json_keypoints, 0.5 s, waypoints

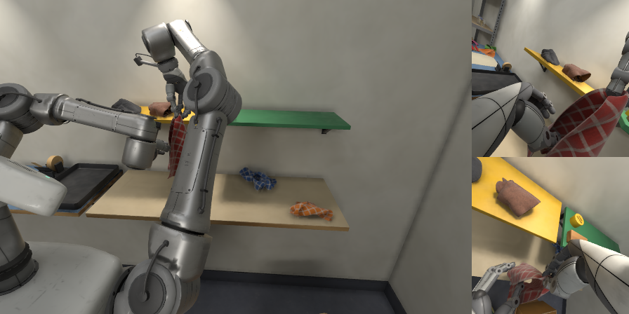R 602 -130 402, -39 -4 -92, 85 -41 -34, 0, tips 18 45 133, 25 58 136, 7 60 135, -11 53 131. L 598 -86 282, 78 -47 -42, -51 -86 0, 36, tips 14 -25 134, 25 -77 135, 6 -77 135, -11 -78 132. Base. Camera -193 -364 622, 91 4 -42, 5 -100 2
{"right": {"points": [648.6, -124.6, 512.8, 593.5, -125.4, 405.8, 610.5, -133.6, 399.0], "thumb": [17.7, 45.0, 133.0], "index": [25.0, 58.2, 135.7], "middle": [6.5, 60.1, 135.3], "ring": [-11.0, 53.4, 131.5]}, "left": {"points": [505.2, -29.7, 332.9, 584.0, -109.6, 282.1, 612.7, -61.8, 281.9], "thumb": [14.3, -24.8, 134.2], "index": [24.9, -76.9, 135.5], "middle": [6.5, -76.7, 135.2], "ring": [-11.4, -77.6, 131.7]}, "base": [0.0, 0.0, 0.000]}

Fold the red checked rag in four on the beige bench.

{"right": {"points": [648.5, -123.8, 513.0, 593.5, -124.5, 405.9, 610.4, -132.7, 399.1], "thumb": [18.7, 57.9, 128.7], "index": [22.9, 47.7, 131.6], "middle": [6.3, 54.6, 132.7], "ring": [-11.0, 54.3, 131.5]}, "left": {"points": [505.2, -30.0, 332.3, 583.8, -110.2, 281.5, 612.8, -61.8, 281.3], "thumb": [14.0, -24.0, 134.1], "index": [24.9, -76.2, 135.5], "ring": [-11.4, -77.5, 131.7]}, "base": [0.3, -0.5, 0.000]}
